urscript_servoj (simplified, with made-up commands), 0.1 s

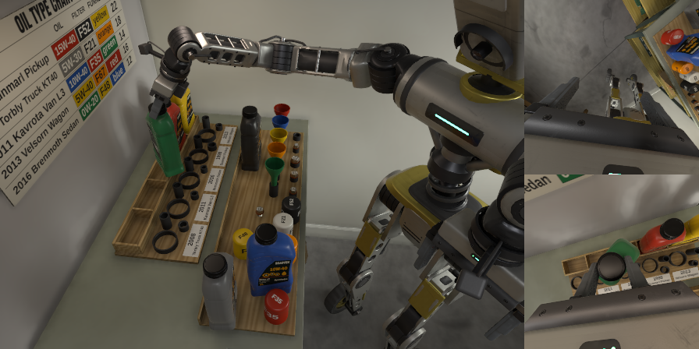R joints 65 64 -42 78 -127 90 43, 537 -537 305, 38 -31 -87, -64 -77 -1, 46. L joints 108 59 -83 124 -69 103 -112, 334 216 354, 0 0 -100, 0 -100 0, 110. Torso joints 482. Base. Camera 690 278 812, -36 -62 -69, -86 50 0
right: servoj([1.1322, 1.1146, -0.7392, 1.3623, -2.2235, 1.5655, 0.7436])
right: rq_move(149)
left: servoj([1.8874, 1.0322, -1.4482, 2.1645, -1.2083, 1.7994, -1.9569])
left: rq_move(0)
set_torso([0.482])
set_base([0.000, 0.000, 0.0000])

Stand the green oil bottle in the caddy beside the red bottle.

right: servoj([1.1776, 1.0556, -0.7604, 1.2771, -2.3230, 1.6047, 0.8571])
right: rq_move(173)
left: servoj([1.8872, 1.0366, -1.4477, 2.1676, -1.2081, 1.7988, -1.9580])
set_base([0.000, 0.000, -0.0002])
